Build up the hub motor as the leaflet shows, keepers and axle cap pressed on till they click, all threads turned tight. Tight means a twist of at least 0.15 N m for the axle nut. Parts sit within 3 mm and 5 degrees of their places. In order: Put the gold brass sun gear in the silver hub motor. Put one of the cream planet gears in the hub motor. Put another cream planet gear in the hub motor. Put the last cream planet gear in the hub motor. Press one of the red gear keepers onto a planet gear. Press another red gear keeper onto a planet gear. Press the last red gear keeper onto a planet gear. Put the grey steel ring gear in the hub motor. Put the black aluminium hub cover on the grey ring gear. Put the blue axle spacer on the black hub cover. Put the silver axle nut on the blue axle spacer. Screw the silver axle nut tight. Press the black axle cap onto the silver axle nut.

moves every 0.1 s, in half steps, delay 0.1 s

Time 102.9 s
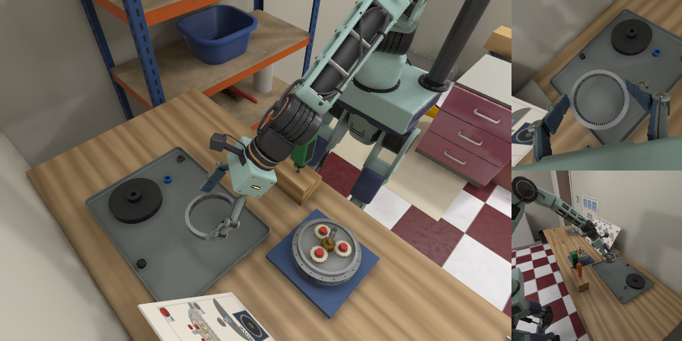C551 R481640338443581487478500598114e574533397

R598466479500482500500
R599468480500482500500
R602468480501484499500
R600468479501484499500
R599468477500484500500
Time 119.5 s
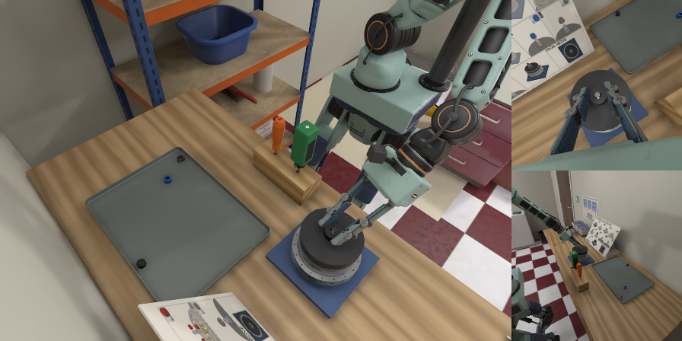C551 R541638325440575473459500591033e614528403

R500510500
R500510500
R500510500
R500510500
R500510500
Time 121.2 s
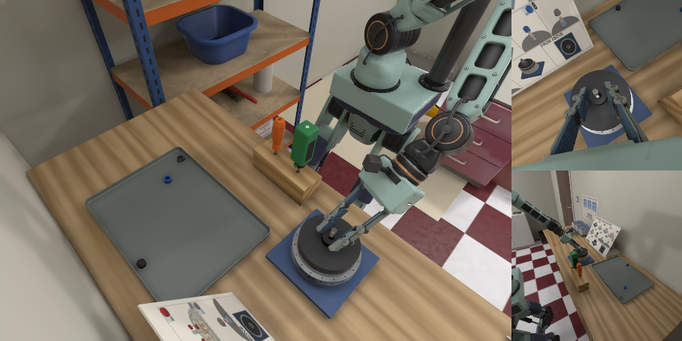C551 R541643325440575473459500591042e615530400

hold
hold
R500482500
R500452500
R489430503
R470418507500502500496
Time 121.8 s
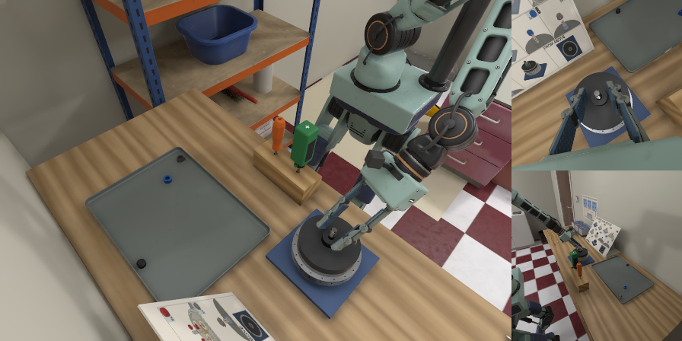C551 R541636325440575473459500591042e612525405

R442436513
R417472518500504500500
R400498521500506500500
R400514521500506500500
R400520524500506500500
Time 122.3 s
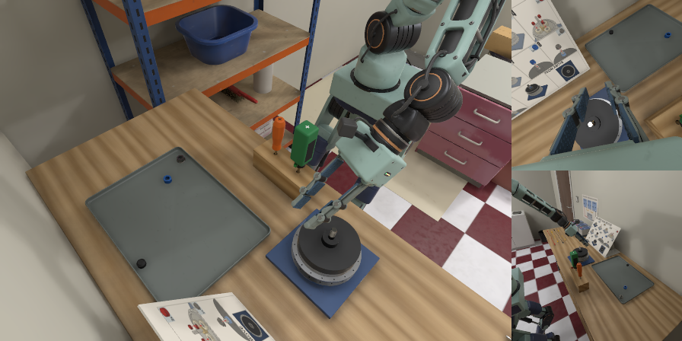C551 R520626330439576476462500593038e599522407

R400520524499506499500
R400520530499506499500
R404520537500506500500
R405520544500508500500
R411520550500508500500
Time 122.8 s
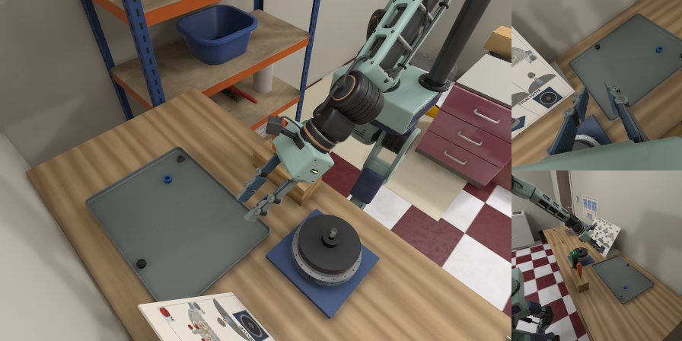C551 R492632339438576480468500595038e584526402

R415520557499506501500
R417520564499506501500e456512499
R422520569500508500500e455510503
R429520574500508500500e453506510
R432520579500506500500e452506514
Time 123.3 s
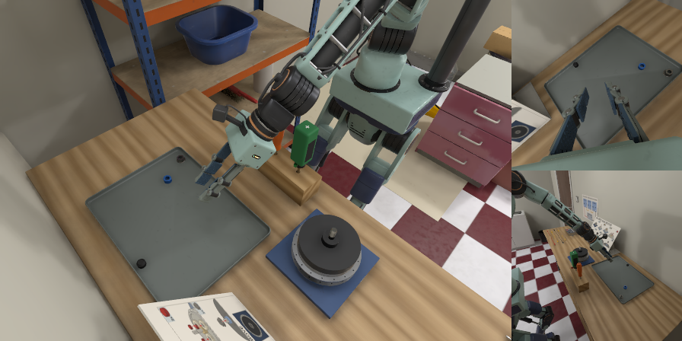C551 R469638356437576484475500597038e570529403

R434520581500506500500
R434522581500506500500
R435528579500506500500
R441538568500506500500
R446550557500506500500
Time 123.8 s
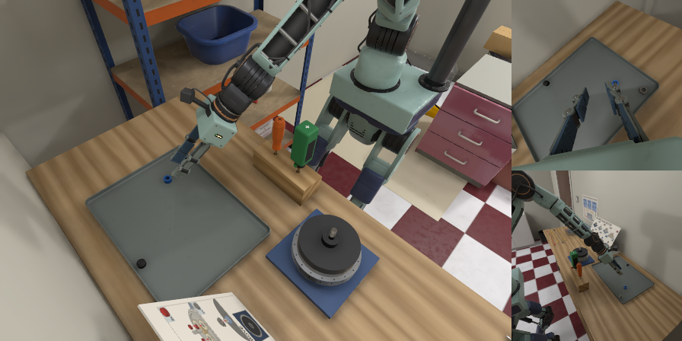C551 R451645378437576488481500598038e556532408

R460552537
R479546516
R490530504
R497512500500502500500
hold
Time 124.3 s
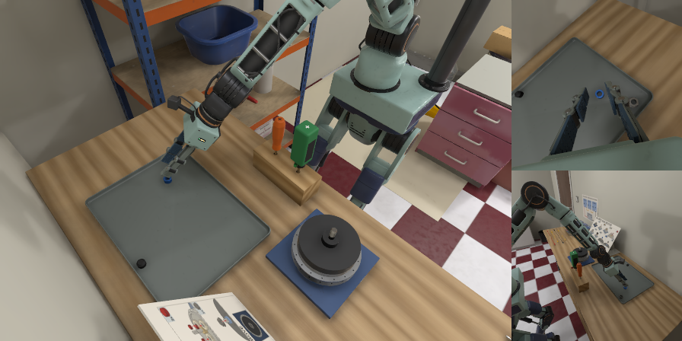C551 R444657385437577489483500599038e549539405

hold
R499502499
R493514499
R486528497
R487536496
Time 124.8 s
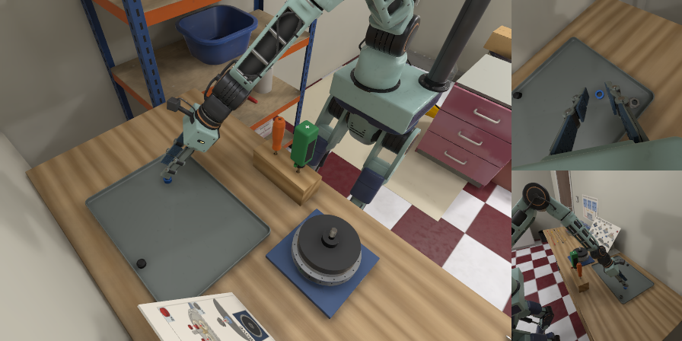C551 R443659384437577490484500599038e547542403

R492536497
R497528500
R500522500
R500510500
hold
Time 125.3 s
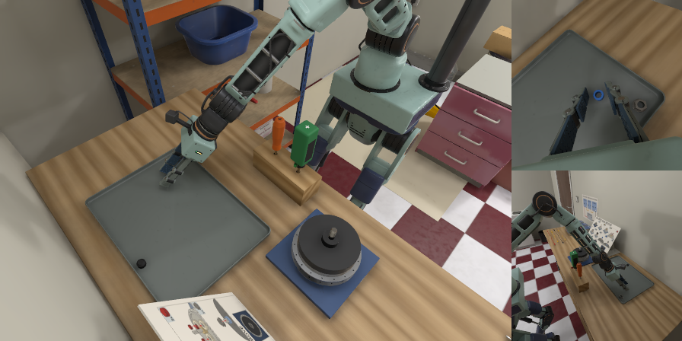C551 R441666384437577490483500599038e545548399

hold
R500500500500500500462
hold
hold
hold
hold
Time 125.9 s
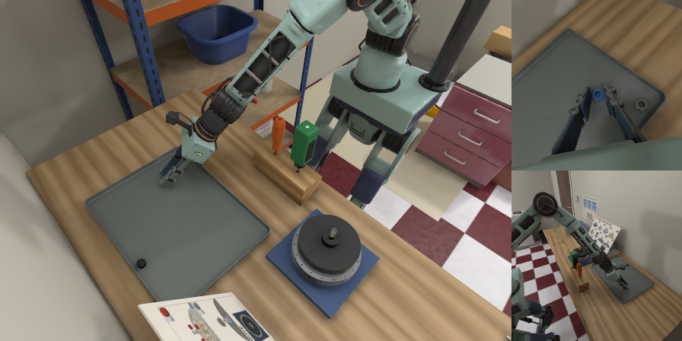C551 R441667384437577490484500599020e545548399

hold
hold
hold
R501470499
R506440494500498500500
